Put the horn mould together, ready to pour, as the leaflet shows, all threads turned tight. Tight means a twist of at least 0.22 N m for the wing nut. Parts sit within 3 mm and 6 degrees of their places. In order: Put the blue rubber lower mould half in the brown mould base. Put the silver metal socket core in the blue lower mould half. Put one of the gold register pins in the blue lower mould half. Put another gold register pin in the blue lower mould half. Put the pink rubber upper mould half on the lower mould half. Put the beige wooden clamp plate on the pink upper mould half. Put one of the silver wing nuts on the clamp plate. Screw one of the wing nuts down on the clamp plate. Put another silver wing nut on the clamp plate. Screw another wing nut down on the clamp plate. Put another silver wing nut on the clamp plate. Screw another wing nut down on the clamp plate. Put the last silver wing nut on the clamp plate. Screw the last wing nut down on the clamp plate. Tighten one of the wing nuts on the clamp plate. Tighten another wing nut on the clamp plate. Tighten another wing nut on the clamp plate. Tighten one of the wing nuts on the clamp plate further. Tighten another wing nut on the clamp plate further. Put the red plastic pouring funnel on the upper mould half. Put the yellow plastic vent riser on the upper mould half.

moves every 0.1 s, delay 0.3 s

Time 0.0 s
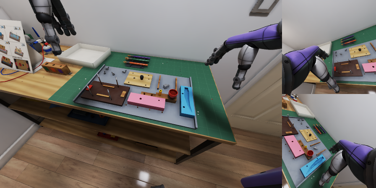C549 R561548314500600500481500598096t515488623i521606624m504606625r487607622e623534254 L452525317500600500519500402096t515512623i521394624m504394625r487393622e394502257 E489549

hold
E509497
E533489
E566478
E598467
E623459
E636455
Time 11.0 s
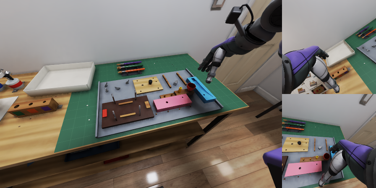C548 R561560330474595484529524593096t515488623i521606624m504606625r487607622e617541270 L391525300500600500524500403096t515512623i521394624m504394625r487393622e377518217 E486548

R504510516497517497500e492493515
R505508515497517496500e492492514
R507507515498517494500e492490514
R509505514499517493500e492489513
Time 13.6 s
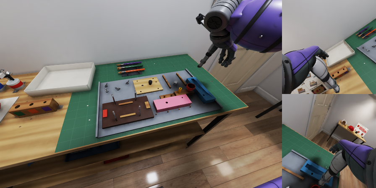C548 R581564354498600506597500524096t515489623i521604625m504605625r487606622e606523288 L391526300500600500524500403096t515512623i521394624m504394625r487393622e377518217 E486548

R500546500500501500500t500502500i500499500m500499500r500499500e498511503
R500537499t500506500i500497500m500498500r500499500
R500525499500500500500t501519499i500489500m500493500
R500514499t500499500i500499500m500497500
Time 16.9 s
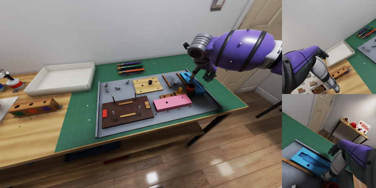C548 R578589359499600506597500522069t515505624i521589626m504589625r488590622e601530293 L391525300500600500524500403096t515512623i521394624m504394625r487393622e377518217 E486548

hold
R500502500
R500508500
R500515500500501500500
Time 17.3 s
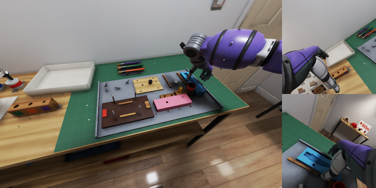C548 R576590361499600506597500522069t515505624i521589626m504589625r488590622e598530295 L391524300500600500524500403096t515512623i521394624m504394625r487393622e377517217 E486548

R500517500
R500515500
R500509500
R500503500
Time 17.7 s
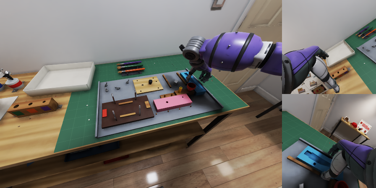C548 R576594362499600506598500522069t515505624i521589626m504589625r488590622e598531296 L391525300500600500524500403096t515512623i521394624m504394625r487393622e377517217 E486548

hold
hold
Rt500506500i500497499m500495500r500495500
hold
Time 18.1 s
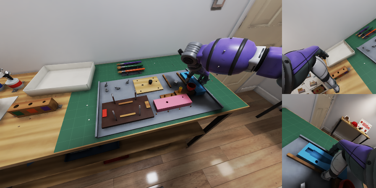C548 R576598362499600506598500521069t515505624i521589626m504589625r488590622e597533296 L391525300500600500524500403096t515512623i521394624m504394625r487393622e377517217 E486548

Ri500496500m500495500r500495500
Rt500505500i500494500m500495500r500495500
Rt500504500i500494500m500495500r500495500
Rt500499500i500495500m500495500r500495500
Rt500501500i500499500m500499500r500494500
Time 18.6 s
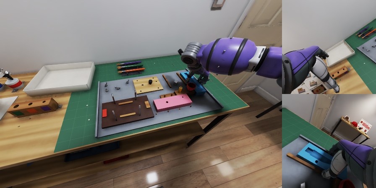C548 R576598362499600506598500521059t515510624i521585625m504584625r488585622e597533296 L391525300500600500524500403096t515512623i521394624m504394625r487393622e377518217 E486548

Rt501514499i500494500m500497499r500499500
Rt502529495i500487498m500494498r500497500
Rt502537492i499482497m500491498r500496499
Rt502534492i499482497m500490498r500495499
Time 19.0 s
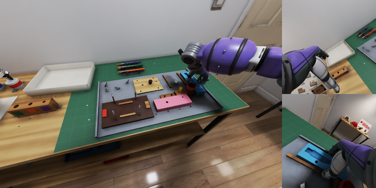C548 R576598362499600506598500521056t515510624i521581625m504581626r488581622e597533296 L391525300500600500524500403096t515512623i521394624m504394625r487393622e377517217 E486548

Rt502535491i499480497m500488498r500494499
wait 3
R501494500
R501486500
R500476500
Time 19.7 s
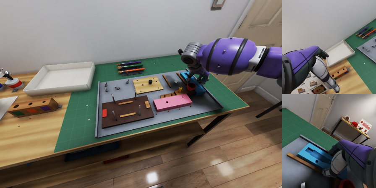C548 R576598362499600506598500522050t515514624i520579625m504580625r487580622e597533296 L391525300500600500524500403096t515512623i521394624m504394625r487393622e377517217 E486548

R498467500
R497456499500499500500e502483498
R494450497500497500500e502481498
R485452493500492500500e502481497
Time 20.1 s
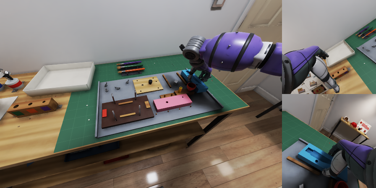C548 R576593361499600506598500521050t516514624i520580625m504580625r487580621e598531295 L391525300500600500524500403096t515512623i521394624m504394625r487393622e377517217 E486548

R474461487500487500500
R467475484500484500500
R464489482499482500500
R463496482500481500500
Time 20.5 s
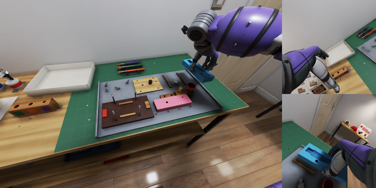C548 R572574360498600506596500527050t516515624i520580625m504580625r487580621e599525294 L391525300500600500524500403096t515512623i521394624m504394625r487393622e377518217 E486548

R464499482500481500500
R463500481499481500500e495496504
R463499482499482500500e493495506
R463499482500482500500e492496506
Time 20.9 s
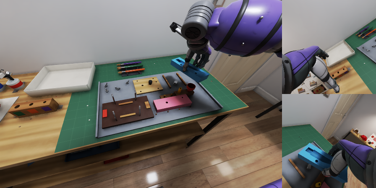C548 R555567352497600505584499555050t516515624i520580625m504580625r487580621e599523294 L391526300500600500524500403096t515512623i521394624m504394625r487393622e377518217 E486548

R464499482500482501500e491498507
R464498482500482501500t500534491i500480496e490497507
R463500481499481500500e488498509
R462499482500481500500e486497510
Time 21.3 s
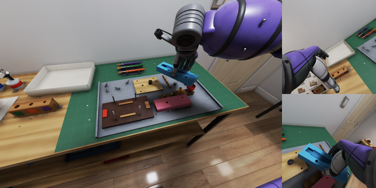C548 R539567344496600504566499576050t516515624i520580625m504580625r487580621e596522297 L391525300500600500524500403096t515512623i521394624m504394625r487393622e377518217 E486548

R463500482500482501500e485497510
R463499482500481501500e484497509
R463499482499481500500e482498510
R464499482499482500500e481498510
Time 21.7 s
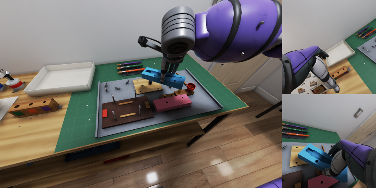C548 R523567336495600503542499591050t515514624i520579625m504580625r487580621e590520300 L391525300500600500524500403096t515512623i521394624m504394625r487393622e377518217 E486548

R463499481500482500500e480497510
R464500482500482500500e479497510
R463502482500481501500e479499508
R464511483500482501500
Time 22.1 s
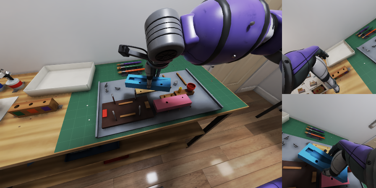C548 R507567328495600501515500599050t515514624i520579625m504580625r487580621e582519305 L391525300500600500524500403096t515512623i521394624m504394625r487393622e377518217 E486548

R466521483500483500500
R475534487500487500500
R485543492500492501500e488524504
R493542497e494524502
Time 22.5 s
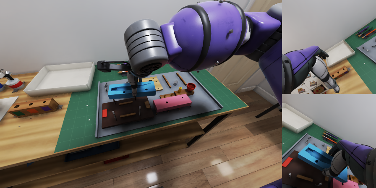C548 R491571320495600499487500599050t515514624i520579625m504580625r487580621e572519309 L391525300500600500524500403096t515512623i521394624m504394625r487393622e377518217 E486548

R499531499e499517501
R501518499
R501505500500500500500
hold
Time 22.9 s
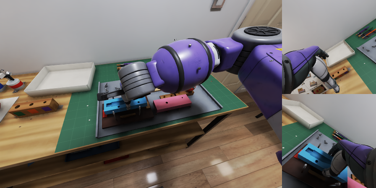C548 R485586317495600499477500597050t515514624i520579625m504580625r487580621e566529312 L391526300500600500524500403096t515512623i521394624m504394625r487393622e377518217 E486548

hold
R500500500499499502500
R500502500499499503500
R501503500499499502500
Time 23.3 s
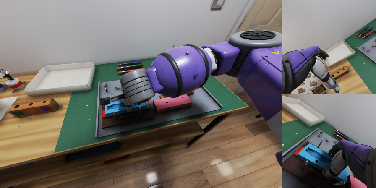C548 R485591317494600499477500597050t515514624i520579625m504580625r487580621e566531312 L391525300500600500524500403096t515512623i521394624m504394625r487393622e377518217 E486548

R501503500
R500504500
R500505500
R500504500t499535491
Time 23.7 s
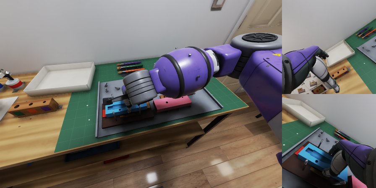C548 R485592317492600497476501597050t515514624i520579625m504580625r487580621e568532311 L391525300500600500524500403096t515512623i521394624m504394625r487393622e377518217 E486548

hold
hold
hold
R500500499500501500500
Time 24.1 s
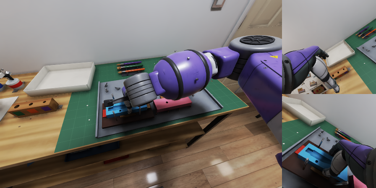C548 R485594317492600497475501597050t515514624i520579625m504580625r487580621e568534311 L391525300500600500524500403096t515512623i521394624m504394625r487393622e377518217 E486548

R500502499500502500500
hold
Rt502535491
hold
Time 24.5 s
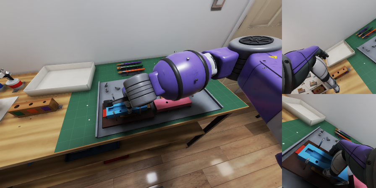C548 R485594316492600497476501597050t513514624i520579625m504580625r487580621e568534311 L391525300500600500524500403096t515512623i521394624m504394625r487393622e377518217 E486548

hold
R500500500t501518497i500490499m500494499r500497500
Rt499500500i500499500m500499500r500500501
Rt500499500i500501500m500501500r500501500
Rt500499500i500502500m500502500r500502500
Rt500499500i500502500m500502500r500502499
Rt500499500i500502500m500503500r500503500
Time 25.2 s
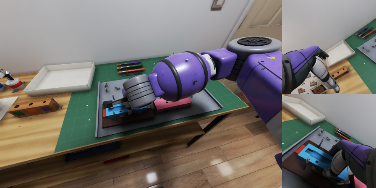C548 R485595316492600498477500597051t514513624i520579625m503580625r487581622e567535311 L391525300500600500524500403096t515512623i521394624m504394625r487393622e377518217 E486548

Rt500492500i500508500m500508500r500509500
Rt501493500r500510500
Rt501496500i500505500m501504500r500506500
Ri501499500m501499500
R500493500t501501500
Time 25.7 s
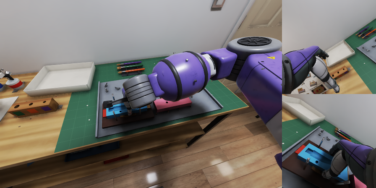C548 R485595316492600498477501597061t514509625i520584626m503585626r487586622e567535311 L391525300500600500524500403096t515512623i521394624m504394625r487393622e377518217 E486548

R500481500
R500472500r500499500
R500468500r500497500e503479500
R500475500e502482500
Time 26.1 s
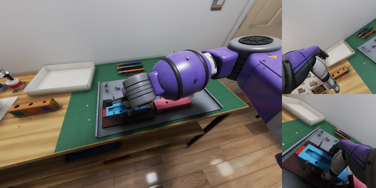C548 R485592316492600498477501597068t515505625i521588626m504588626r487592622e568534311 L391525300500600500524500403096t515512623i521394624m504394625r487393622e377518217 E486548

R500489500
hold
hold
hold
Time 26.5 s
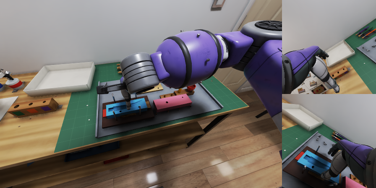C548 R485581316492600498477500597068t515505625i521587626m504588626r487589622e568526311 L391525300500600500524500403096t515512623i521394624m504394625r487393622e377518217 E486548

Ri499501500m500499500
Rt500496500i498506500m500487496r500493499
Rt500490500i496512500m500466480r501475491
Rt500485499i495515499m501460462r502456469
Rt500487498i496512498m502471459r502461453
Rr502478456
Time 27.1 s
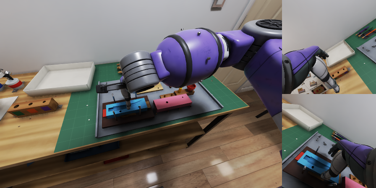C548 R485581316492600498477501597067t515503625i520591626m504580623r487585621e568526311 L391525300500600500524500403096t515512623i521394624m504394625r487393622e377518217 E486548

hold
Rm500499494
Rt500499500m500500495r500500497
R502495501t500511502i500495502
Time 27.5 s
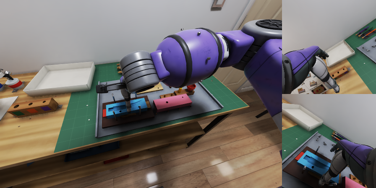C548 R485581316492600497477501597071t515489623i515606624m506544580r490540572e568526311 L391525300500600500524500403096t515512623i521394624m504394625r487393622e377518217 E486548

R505486504500499500500t500517502i500489502
R512484509501496499500i500489501
R522489515501493497500t500511500i500488500
R529494520502491496500t500510500i500490500
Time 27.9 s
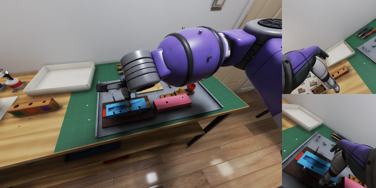C548 R486579317492600497477501597065t515493624i515603625m506543575r490540566e569526311 L391525300500600500524500403096t515512623i521394624m504394625r487393622e377518217 E486548

R533498523502490496500t500512500i500488500e538497482
R535500525502489496500t500512500i500488500e539497479
R535500525503489496500t500510500i500489500
R535500524503490496500t500509500i500488500
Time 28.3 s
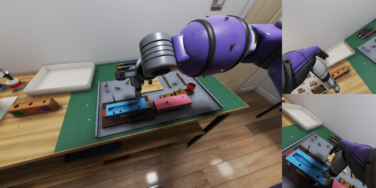C548 R496575324496600499466500594041t515510625i515587626m506543574r490540566e580523307 L391525300500600500524500403096t515512623i521394624m504394625r487393622e377518217 E486548

R536500525503489496500t500501499i500495499
R535500524503489497500t501513497i501484497m500500497r500500498
R536500525503489497500t500502500i499497500m501500500r501500500
R536500525503489496500t501510498i501490498m500500499r500500499
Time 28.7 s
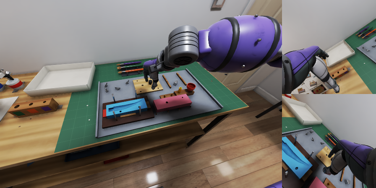C548 R510575334502600502453499588023t515521625i516575626m506543574r490540566e595524298 L391525300500600500524500403096t515512623i521394624m504394625r487393622e377518217 E486548

R535500524504489496500t499496501i499504501m500500502r500500501e515499484
R535501524504489497500
R536501525504489497500
R535506523504490497500
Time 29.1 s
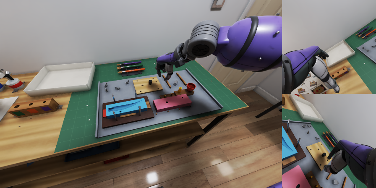C548 R525575345506600507439498579012t515528624i516566625m506543573r490540566e605526289 L391525300500600500524500403096t515512623i521394624m504394625r487393622e377518217 E486548

R532512521504490497500
R527519519503491498500i500501500
R521525515503493498500
R515527510502496498500
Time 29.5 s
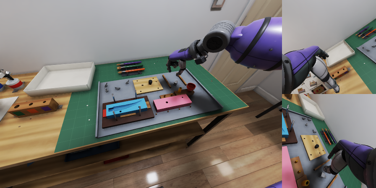C548 R543577357508599515426496567016t515524624i515568625m506543575r490540566e610527283 L391525300500600500524500403096t515512623i521394624m504394625r487393622e377518217 E486548

R508526504501498499500
R503519501
R500508500
hold
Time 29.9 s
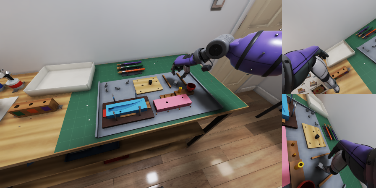C548 R551588363509598518420496560017t515524624i515569625m506543575r490540566e611530282 L391525300500600500524500403096t515512623i521394624m504394625r487393622e377518217 E486548

R500500500
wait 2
R500507500
R500515500500501500500e499500501
R500518500
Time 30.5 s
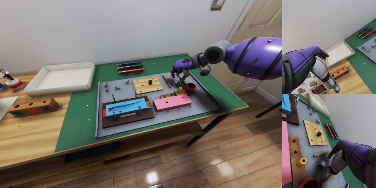C548 R551591363509598519420496559017t515524624i515569625m506543575r490540566e611531282 L391525300500600500524500403096t515512623i521394624m504394625r487393622e377518217 E486548

R500515501
R499510500
hold
R500500500
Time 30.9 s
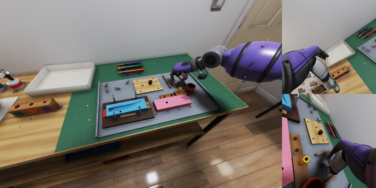C548 R551596363510598519420496560017t515524624i515569625m506543575r490540566e610532283 L391525300500600500524500403096t515512623i521394624m504394625r487393622e377518217 E486548

hold
Rt500503500i499498500
Rt500505500i499496500
Ri500496500
Rt500504500i500496500
Rt500504500i500496500
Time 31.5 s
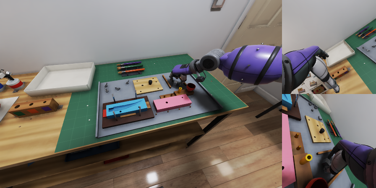C548 R551599363510598519420496560017t515525624i515569625m506543575r490540566e610533284 L391526300500600500524500403096t515512623i521394624m504394625r487393622e377518217 E486548

Rt500504500i500496500
Rt500504500i500495500
Rt500504500i501495500
Rt500503499i500497499
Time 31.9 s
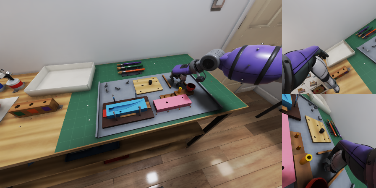C548 R551599363510598519420496560010t515529624i515565625m506543574r490540566e610533284 L391526300500600500524500403096t515512623i521394624m504394625r487393622e377518217 E486548

Rt501508497i501493497m500500498r500500498
Rt501512496i502488496m500500497r500500497
hold
Rt501512496m500500497r500500497
Rm500500497r500500497
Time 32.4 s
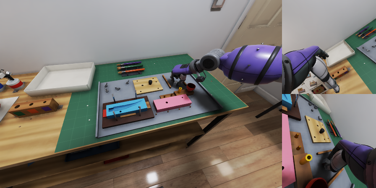C548 R551599363510598519420496560005t515532624i515562625m506543574r490540566e610533284 L391526300500600500524500403096t515512623i521394624m504394625r487393622e377518217 E486548

Rm500500497
Rm500500497r500500497
hold
R500499500m500500497r500501497
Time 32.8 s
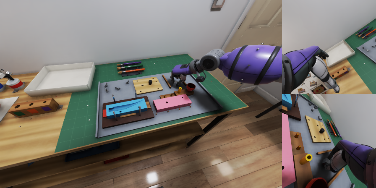C548 R551599363510598519420496560004t515533624i516561625m506543571r490540562e610533284 L391526300500600500524500403096t515512623i521394624m504394625r487393622e377518217 E486548

R500493500
R500486500m500500497r500501498
R500478500
R499471499
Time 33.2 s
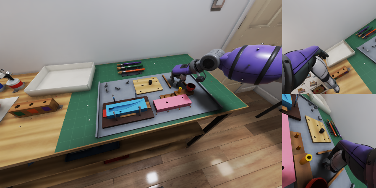C548 R551599363510598519420496560004t515533624i516561625m506544567r490541558e610533284 L391526300500600500524500403096t515512623i521394624m504394625r487393622e377518217 E486548

R496461497500501500500t501511497m500501498r500501499
R490455494500502500500
R480460488500505500500
R468469482500507500500e496488506
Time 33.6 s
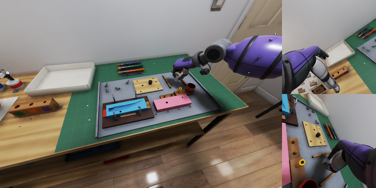C548 R551590363509598519420496560004t515533624i516561625m506544564r490541557e611531282 L391526300500600500524500403096t515512623i521394624m504394625r487393622e377518217 E486548

R460482478500509500500e491489511
R457492475499510500500e486492516
R456498474499510500500e482494520
R455500474500510500500e477493524
